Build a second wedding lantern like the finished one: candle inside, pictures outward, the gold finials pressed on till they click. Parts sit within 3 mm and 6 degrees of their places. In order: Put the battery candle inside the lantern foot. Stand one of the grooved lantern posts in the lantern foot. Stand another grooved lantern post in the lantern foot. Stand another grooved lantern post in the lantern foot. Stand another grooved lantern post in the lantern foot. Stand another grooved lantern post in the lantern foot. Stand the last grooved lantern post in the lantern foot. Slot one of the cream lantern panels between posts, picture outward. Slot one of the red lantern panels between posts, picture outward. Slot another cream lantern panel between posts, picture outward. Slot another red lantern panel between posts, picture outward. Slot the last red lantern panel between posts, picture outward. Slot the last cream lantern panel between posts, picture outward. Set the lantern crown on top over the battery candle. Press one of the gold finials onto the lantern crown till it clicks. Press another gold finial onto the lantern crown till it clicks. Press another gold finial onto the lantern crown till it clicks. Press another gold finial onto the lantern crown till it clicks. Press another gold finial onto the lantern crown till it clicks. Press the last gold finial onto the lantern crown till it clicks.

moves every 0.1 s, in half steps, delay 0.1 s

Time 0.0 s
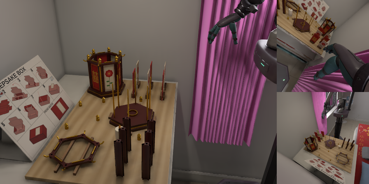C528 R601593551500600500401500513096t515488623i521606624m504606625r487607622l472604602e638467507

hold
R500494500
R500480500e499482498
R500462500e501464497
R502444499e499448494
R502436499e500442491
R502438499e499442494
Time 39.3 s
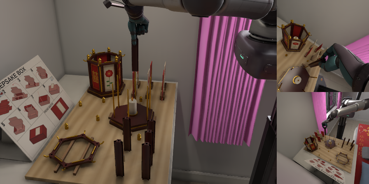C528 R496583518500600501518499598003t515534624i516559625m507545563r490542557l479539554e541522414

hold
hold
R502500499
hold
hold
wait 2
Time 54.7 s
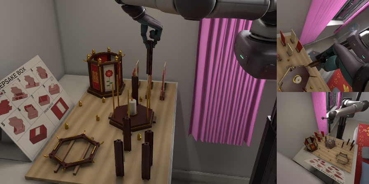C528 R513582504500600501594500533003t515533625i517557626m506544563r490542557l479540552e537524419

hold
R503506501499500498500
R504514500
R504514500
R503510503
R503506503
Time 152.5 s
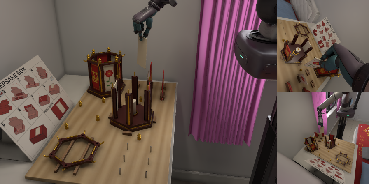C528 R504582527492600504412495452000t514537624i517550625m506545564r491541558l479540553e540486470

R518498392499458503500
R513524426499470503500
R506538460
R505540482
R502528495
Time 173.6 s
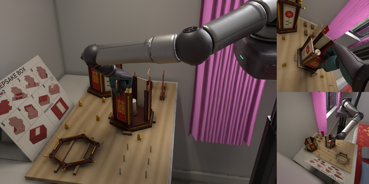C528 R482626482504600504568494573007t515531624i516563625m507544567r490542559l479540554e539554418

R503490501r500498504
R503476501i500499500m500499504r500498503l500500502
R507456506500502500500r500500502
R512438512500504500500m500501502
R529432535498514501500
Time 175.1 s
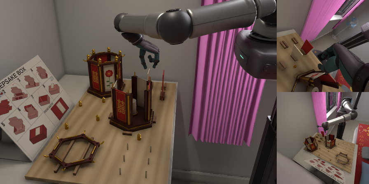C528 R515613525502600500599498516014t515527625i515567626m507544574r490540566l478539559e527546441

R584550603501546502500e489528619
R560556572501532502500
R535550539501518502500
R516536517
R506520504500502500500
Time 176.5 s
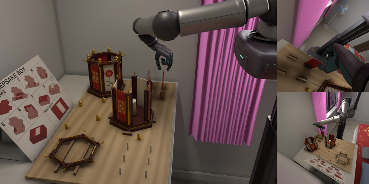C528 R531625545500600500599500485014t515527625i515567626m507544574r490540566l478539559e525552464

hold
hold
R502518499t500506500i500494500
R502534499500498500500
R504544498i500494500
R502538499t500505500i501494500e505522502
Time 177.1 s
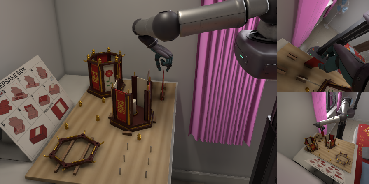C528 R531627545500600500599500485008t515530625i515563626m507544574r490540566l478539559e525553464

R502526499t500505500i501494500e505520502
R503514501t500505500i501494500
Rt500505500i501494500
Rt500505500i501495500
Rt500505500i500496499
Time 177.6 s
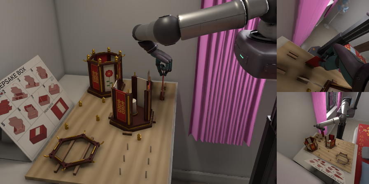C528 R531633545500600500599500486000t515537625i516555626m507544574r490540566l478539559e526556465

Rt500503499i500495499
Rt501508497i501492498m500500498r500500498l501501499
R502498499t501509496m500500497r500500497l501501497
R502490499t501510497i502491497m500500497
R502480499m500500497r500500497
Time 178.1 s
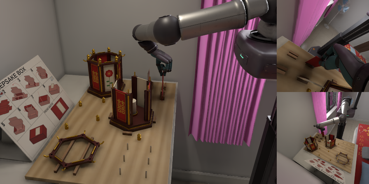C528 R531633545500600500599500486000t515538625i517552626m507544572r490541565l479539558e526556465

R502466499m500500497r500500497l500500498
R503458501
R503460501i500493498m500500497r500500497l500500498
R503468501
R502480499m500500497r500501498l500501498
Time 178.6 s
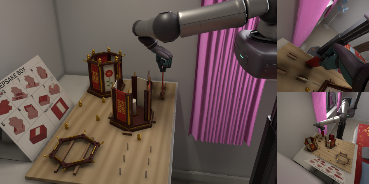C528 R531627545500600500599500486000t515538625i517551625m507544568r490540561l479540555e525553464

hold
hold
Rm500501499r499501499l500501499
hold
hold
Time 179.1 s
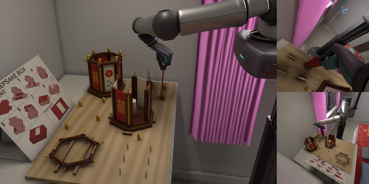C528 R531624545500600500599500486000t515539625i516552626m507544565r490541559l478541553e525551463

Rr500501499l501499500
hold
hold
hold
Rl501500501
hold
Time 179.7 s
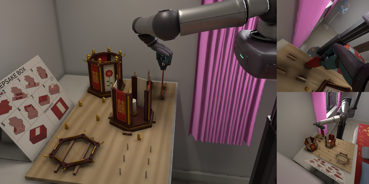C528 R531625545500600500599500486000t515539625i516552626m507545565r490543557l479540552e525551463

hold
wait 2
R503484501
R503464501e499488492
R499426498501496502500e495470485
R495394493500490500500e494454476
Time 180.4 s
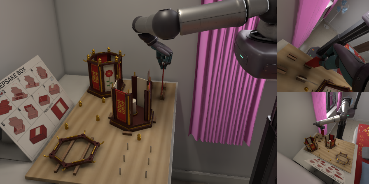C528 R531622545500600500599500486000t515539625i516552626m507545565r490543558l479541553e525550463

R480364485498474501500e496438456
R465354474497456499500
R446362461497432499500
R431384452497414497500e518444396
R421412445496402495500e524456391
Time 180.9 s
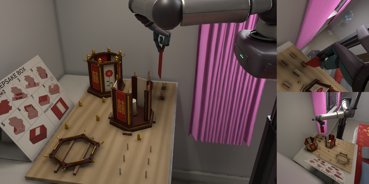C528 R526597542500600499600500508000t515539625i516552626m507545565r490543558l479541553e524538453

R418434442496398495500e531468392
R416450443498396495500e537474394
R416458443498396495500e539472404
R416462443499396494500e543470409
R416466443499396494500e543464420
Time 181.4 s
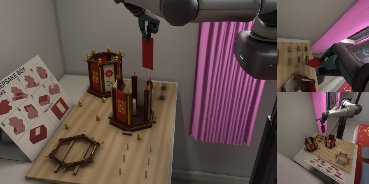C528 R510584531504600498575499566000t515539625i516552626m507545565r490543558l479541553e530531431

R415470441500396496500e545460428
R416474443500398496500e543454439
R421486445500402496500
R430500450503412497500
R446524462503430497500
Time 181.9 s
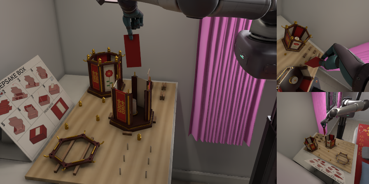C528 R492577519509600502510497599000t515539625i516552626m507545565r490543558l479541553e539522417

R465544474502452499500
R481550487502472499500
R493542494500488500500
R500526500e496518500
hold
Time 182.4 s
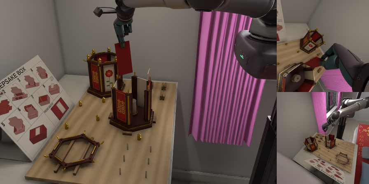C528 R483584512509599507469496595000t515539625i516552626m507545565r490543558l479541553e542518414

hold
R503500503
hold
hold
hold
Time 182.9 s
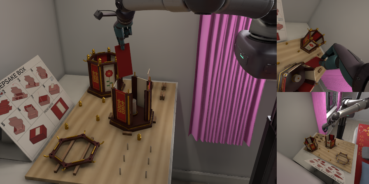C528 R483586512509599507469496595000t515539625i516552626m507545565r490543558l479541553e542520414

hold
R503498503
hold
hold
R502498505
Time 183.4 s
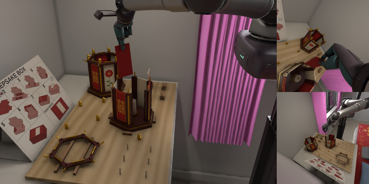C528 R483586512509599507469496595000t515539625i516552626m507545565r490543558l479541553e542520414

R502500505502500499500
hold
R503504503
R503506501
R503510501
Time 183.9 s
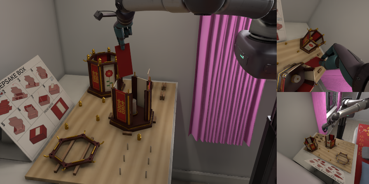C528 R483586513510599508469496595000t515539625i516552626m507545565r490543558l479541553e541520414

R503510501
R501508502
R500506500
R498504501
R500504500499502503500
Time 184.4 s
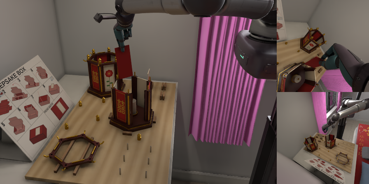C528 R482588513510599508469496595000t515539625i516552626m507545565r490543558l479541553e541521414

R503504503
R509508505497500508500
R517510508496500511500
R522514510493500514500
R526514510493500514500
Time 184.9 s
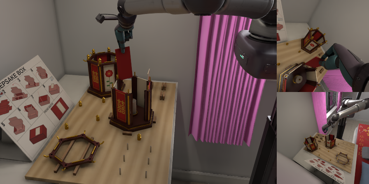C528 R483590513506600506470496595000t515539625i516552626m507545565r490543558l479541553e541520414

R519510509496500511500
R514504507
R506500504
hold
hold
R503514501
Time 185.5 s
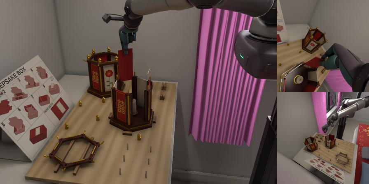C528 R486592514500600504470496595000t515539625i516552626m507545565r490543558l479541553e542516415

R503532501
R503562501e490534502
R503584501e486548504
R503602503e484558507
R503608503e481562513
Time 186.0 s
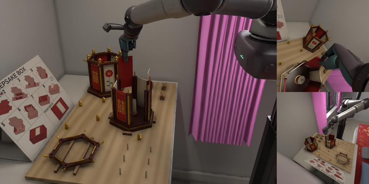C528 R486602514500600504470496595000t515539625i516552626m507545565r490543558l479541553e540521415

R503608503e482564514
R503600501e486562513
R503580501e491550508
R503556501e492538506
R503530503
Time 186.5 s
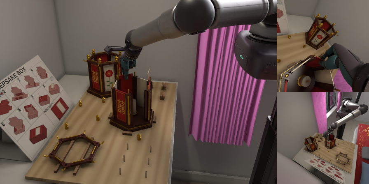C528 R486622514500600504470497595000t515539625i516552626m507545565r490543558l479541553e537533417

hold
hold
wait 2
R503500501t501505499i501496499
Rt501500500i500499500
Rt500498500i500502500
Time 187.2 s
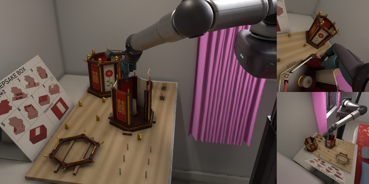C528 R486626514500600504470496595000t515539625i516553626m507545565r490543558l479541553e537535418

R501500502t500496500i499504500
Rt500490499i498512499m500499502r500500502l500499502
Rt501486499i498520499m500499505r500498504l500500503
Rt500491499i498517499m500500506r500500504l500499503
Rt500497500i499506500r500498506l500500503
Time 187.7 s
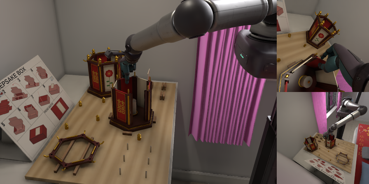C528 R486626514500600504470496595008t515530625i515561626m507544567r490542559l479540554e537536418

R503494503i500498500m499501503l500500503
R503482503t500502500l500500502
R503466503m500500502l500500502
R507444506500496500500m500500502r500500501
R511434510498490501500
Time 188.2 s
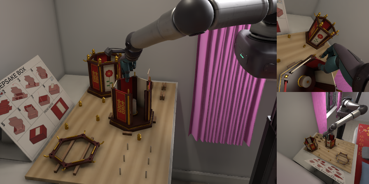C528 R486623514500600504470496595014t515527624i515567625m506544572r490540565l478540559e537534418

R518440521498482501500m500500501l500499501e494406531
R524454529498474501500m500499501e489386559
R529468535498470501500e488362597
R531470536499470498500e494366605
R534472537499470498500e495430563
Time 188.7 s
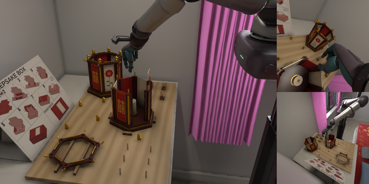C528 R489613518499600502456497590013t515527624i515567625m506543574r490540566l478539560e536514426

R538474542499462498500e491498524
R541478549500452500500e480548504
R540478557501446502500e473558518
R545480568501438502500
R558488582498426501500
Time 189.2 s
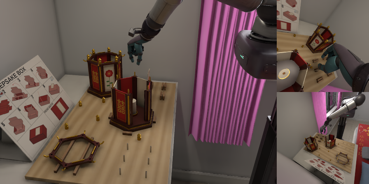C528 R497608528500600501432499573013t515527624i515567625m506543574r490540566l478539560e533510435

R572506593498414501500
R575536596498412501500
R568564584498422501500
R550584559498444501500e484584627
R532584534498468501500
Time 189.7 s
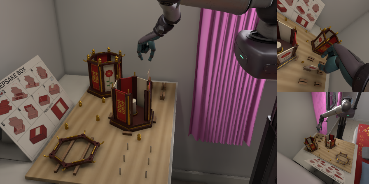C528 R510614545500600500403500525013t515527624i515567625m506543574r490540566l478539560e525522461

R516568512500484500500
R506546504
R502524499500498500500
hold
hold
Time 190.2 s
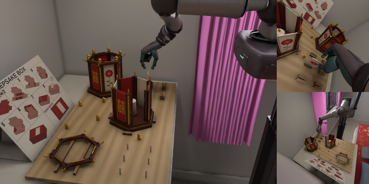C528 R512625548500600500401500515013t515527624i515567625m506543574r490540566l478539560e524533472

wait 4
R502498499
R501498497
hold
hold
hold
R504516498t500503500i500497500
R504534498t500504500i500496500
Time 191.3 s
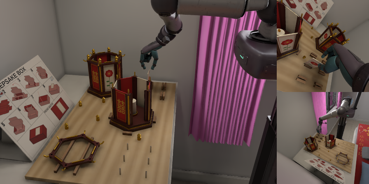C528 R512625548500600500401500515013t515527624i515567625m506543574r490540566l478539560e524533472

R504544498t500504500i500495500
R503540501t500504500i500495500
R503526501t500504500i501495500e500524500
R502512499i501495500e500514500
Rt500504500i501495500e499508494
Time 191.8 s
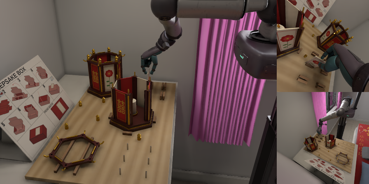C528 R512632548500600500401500515004t515533624i515560625m506543574r490540566l478539560e524537473

Rt500504500i500495500
Rt500504500i500495500
Rt500504500i500495500
Rt500504500
R502498499t500501500
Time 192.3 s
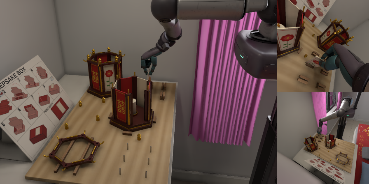C528 R512633548500600500401500515000t515538624i516554626m506543574r490540566l478539560e524538473

R502490499t500505498i501493497m500500499r500500498l501501499
R503482501t501506497i502492497m500500497r500500497l501501497
R503466501t501509497i502491497
R503458501i501492498m500500497r500500497
R502460499m500500497r500500497l500500498
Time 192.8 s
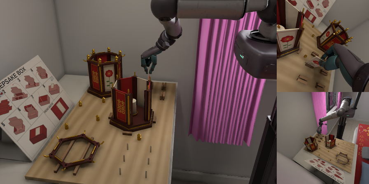C528 R512630548500600500401500515000t515538624i517552626m506543571r490540564l479540557e524537472

R502468499m500500497l500500498
R502480499m500500497r500500497l500500498
Rm500500497r500500497l500501498
hold
hold
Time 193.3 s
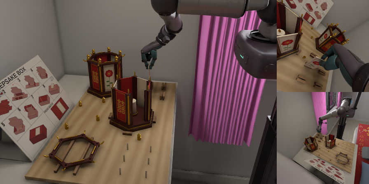C528 R512624548500600500401500515000t515538624i516552626m506543567r490540560l479540554e524532471

Rm500501498r500501499l500501498
hold
Rl501499500
Rl501499500
hold
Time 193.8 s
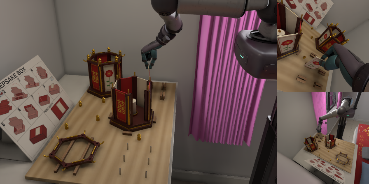C528 R512624548500600500401500515000t515538624i516552626m506544564r490541558l478541552e524532471

Rl501499500
hold
hold
hold
hold
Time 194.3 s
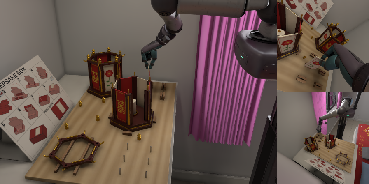C528 R512624548500600500401500515000t515538624i516552626m506544564r491541558l479540553e524532471

hold
hold
R503484501
R504464498
R502424495500504500500e502456475
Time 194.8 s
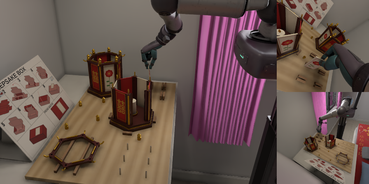C528 R512624548500600500401500515000t515538624i516552626m506544564r491541558l479539553e524532471

R500390485500506500500e505434456
R494364466503516501500e513412425
R490352443503526501500e523400389
R484358413503538503500e541398344
R479368389505548502500e564408312
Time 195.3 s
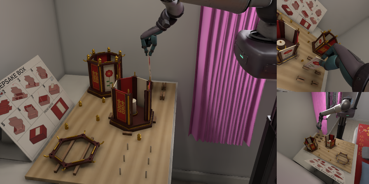C528 R511603544500600501403500523000t515538624i516552626m506544564r491541558l479539553e525518460

R475386369506558504500e592426287
R473404359508564503500e621438283
R475424364507562501500e636434318
R475440378507556501500e634452352
R476450390507552501500e617494374
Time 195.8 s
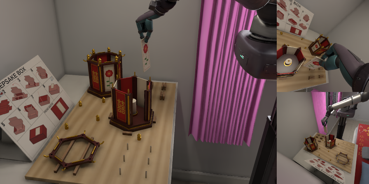C528 R506580518499600505419497558000t515539624i516552626m506544564r491541558l479539553e544502420

R474460396507550501500e597556377
R473464394507550501500e581606381
R474474391508552499500e565636399
R478496390508554499500e555648421
R479524393508554499500e542642447
